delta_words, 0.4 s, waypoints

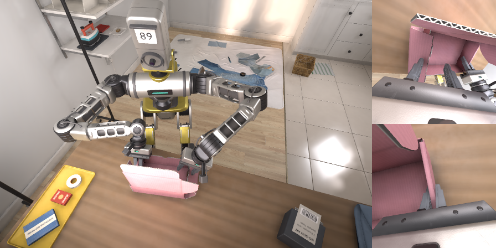R -219 813 422, -8 88 -47, -99 -2 14, 9. L 0 715 367, -38 92 6, -91 -38 13, 51. Base. Camera 850, 0 76 65, 100 0 0

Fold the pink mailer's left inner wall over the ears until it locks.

R left 2 down 9 tipleft 1 close 9 L right 90 up 14 near 24 tipright 1 close 6 B500500500
